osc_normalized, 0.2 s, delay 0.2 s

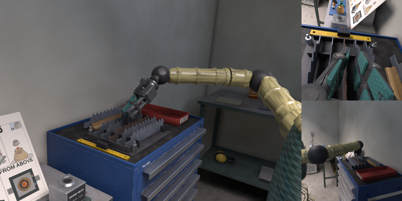R 751 -291 1076, 28 72 -63, 93 -36 1, 19. Base. Camera 263 624 1398, 38 -89 -25, -91 -41 7

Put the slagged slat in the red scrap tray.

[-0.014, -0.056, -0.001, -0.003, 0.001, 0.107, 0.65, 0.000, 0.000, 0.000]
